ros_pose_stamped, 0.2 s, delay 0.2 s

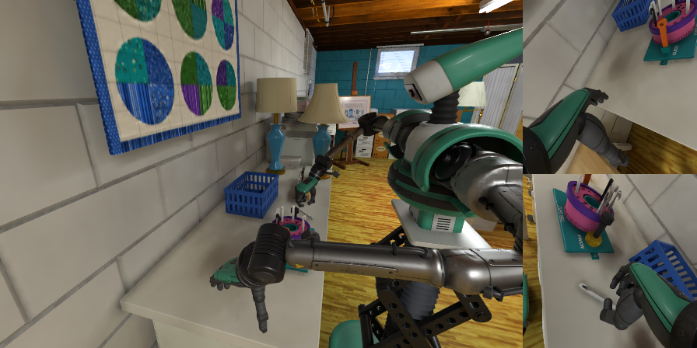R 396 -189 40, -1 0 -100, 71 71 0, 11, tips 17 28 106, 18 65 108, 6 44 74, -10 40 66, -22 39 60. L 445 456 136, 0 1 -100, -77 63 1, 96, tips 15 17 120, 21 -111 122, 4 -112 123, -12 -112 118, -28 -109 99. Base. Camera 303 800 548, 28 -90 -34, -96 -29 -1
right_pose: {position: {x: 0.3959, y: -0.1886, z: 0.0404}, orientation: {x: -0.384, y: -0.923, z: 0.001, w: 0.003}}
right_gripper: {position: 0.0107}
right_thumb: {thumb_x: 0.0172, thumb_y: 0.0285, thumb_z: 0.1062}
right_index: {index_x: 0.0175, index_y: 0.0647, index_z: 0.1076}
right_middle: {middle_x: 0.0060, middle_y: 0.0436, middle_z: 0.0740}
right_ring: {ring_x: -0.0098, ring_y: 0.0401, ring_z: 0.0658}
right_little: {little_x: -0.0218, little_y: 0.0388, little_z: 0.0596}
left_pose: {position: {x: 0.4451, y: 0.4556, z: 0.1361}, orientation: {x: -0.427, y: 0.904, z: 0.005, w: 0.003}}
left_gripper: {position: 0.0960}
left_thumb: {thumb_x: 0.0146, thumb_y: 0.0171, thumb_z: 0.1204}
left_index: {index_x: 0.0208, index_y: -0.1109, index_z: 0.1219}
left_middle: {middle_x: 0.0036, middle_y: -0.1115, middle_z: 0.1230}
left_ring: {ring_x: -0.0125, ring_y: -0.1120, ring_z: 0.1185}
left_little: {little_x: -0.0284, little_y: -0.1090, little_z: 0.0987}
base: {forward: 0.0000, left: 0.0000, turn_left: 0.000}

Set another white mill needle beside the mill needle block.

right_pose: {position: {x: 0.3900, y: -0.1857, z: 0.0140}, orientation: {x: -0.384, y: -0.923, z: 0.001, w: 0.003}}
right_gripper: {position: 0.0117}
right_thumb: {thumb_x: 0.0172, thumb_y: 0.0279, thumb_z: 0.1069}
right_index: {index_x: 0.0170, index_y: 0.0658, index_z: 0.1082}
right_middle: {middle_x: 0.0065, middle_y: 0.0437, middle_z: 0.0734}
right_ring: {ring_x: -0.0099, ring_y: 0.0401, ring_z: 0.0664}
right_little: {little_x: -0.0207, little_y: 0.0388, little_z: 0.0595}
left_pose: {position: {x: 0.4451, y: 0.4555, z: 0.1361}, orientation: {x: -0.427, y: 0.904, z: 0.005, w: 0.003}}
left_thumb: {thumb_x: 0.0147, thumb_y: 0.0174, thumb_z: 0.1204}
left_middle: {middle_x: 0.0041, middle_y: -0.1114, middle_z: 0.1228}
left_ring: {ring_x: -0.0125, ring_y: -0.1118, ring_z: 0.1185}
left_little: {little_x: -0.0283, little_y: -0.1089, little_z: 0.0988}
base: {forward: -0.0001, left: 0.0000, turn_left: 0.000}
